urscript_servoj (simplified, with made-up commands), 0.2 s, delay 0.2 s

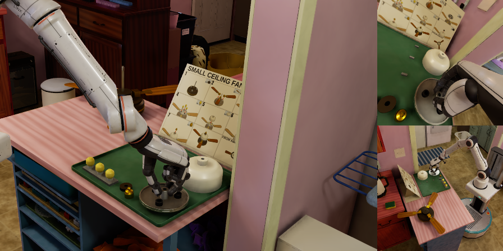R joints 83 32 107 56 32 -107, 242 -585 51, 0 0 -100, 78 -63 0, 11, tips 22 52 175, 34 84 177, 8 84 177, -14 59 81, -31 59 73. Torso joints 564. Base. Camera -763 -1047 765, 84 33 -42, 39 -92 6
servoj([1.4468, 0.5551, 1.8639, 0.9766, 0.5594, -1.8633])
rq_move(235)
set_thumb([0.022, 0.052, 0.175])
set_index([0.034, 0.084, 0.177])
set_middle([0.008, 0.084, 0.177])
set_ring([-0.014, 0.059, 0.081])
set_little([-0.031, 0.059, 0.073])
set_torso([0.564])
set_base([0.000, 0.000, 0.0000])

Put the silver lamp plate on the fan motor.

servoj([1.4266, 0.4586, 1.8794, 0.8425, 0.5866, -1.7020])
rq_move(255)
set_thumb([0.025, 0.085, 0.160])
set_index([0.030, 0.065, 0.170])
set_middle([0.008, 0.067, 0.169])
set_ring([-0.014, 0.061, 0.079])
set_little([-0.031, 0.059, 0.072])
